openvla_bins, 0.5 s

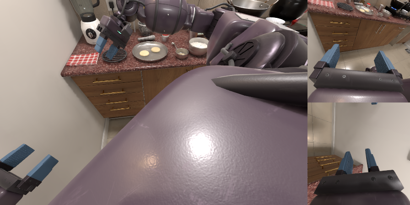R -187 -191 407, -56 81 19, -52 -16 -84, 36. L -332 152 305, 31 -62 72, 95 18 -26, 94. Camera 1111, 0 -58 -81

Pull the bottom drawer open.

89 185 209 43 157 175 96 111 167 165 123 103 105 255
